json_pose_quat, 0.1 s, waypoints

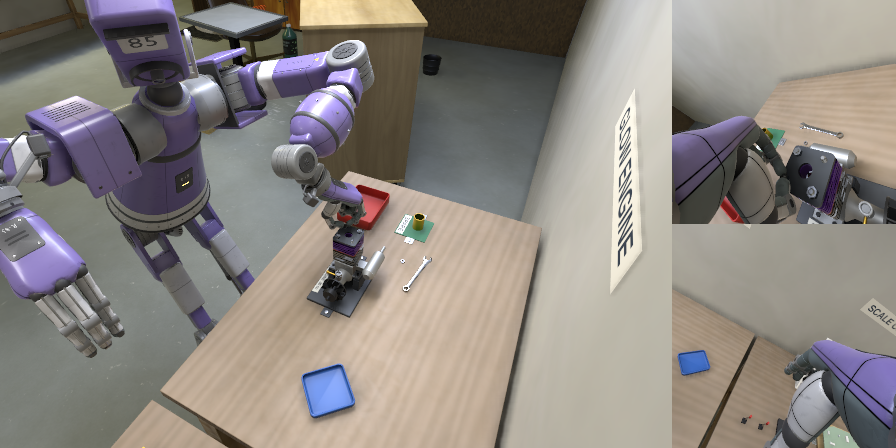R 446 -381 385, 0 0 -100, 100 0 0, 96, tips 15 -12 123, 21 106 124, 4 106 125, -13 107 122. L 468 125 158, 0 -2 -100, -49 -87 1, 0, tips 17 -36 105, 19 -56 108, 7 -44 63, -10 -42 56. Base. Camera 876 -425 796, -46 58 -68, 79 61 -1
{"right": {"position": [0.446, -0.381, 0.385], "rotation": [0.001, 0.707, 0.707, 0.000], "gripper": 0.096, "thumb": [0.015, -0.012, 0.123], "index": [0.021, 0.106, 0.124], "middle": [0.004, 0.106, 0.125], "ring": [-0.013, 0.107, 0.122]}, "left": {"position": [0.468, 0.125, 0.158], "rotation": [0.008, 0.968, -0.253, 0.002], "gripper": 0.000, "thumb": [0.017, -0.036, 0.105], "index": [0.019, -0.056, 0.108], "middle": [0.007, -0.044, 0.063], "ring": [-0.010, -0.042, 0.056]}, "base": [0.000, 0.000, 0.000]}

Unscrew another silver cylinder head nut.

{"right": {"position": [0.447, -0.381, 0.384], "rotation": [0.000, 0.707, 0.707, 0.000]}, "left": {"rotation": [0.001, 0.996, 0.085, -0.001], "thumb": [0.019, -0.043, 0.103], "index": [0.021, -0.048, 0.103], "middle": [0.007, -0.044, 0.062]}, "base": [0.000, 0.000, 0.001]}
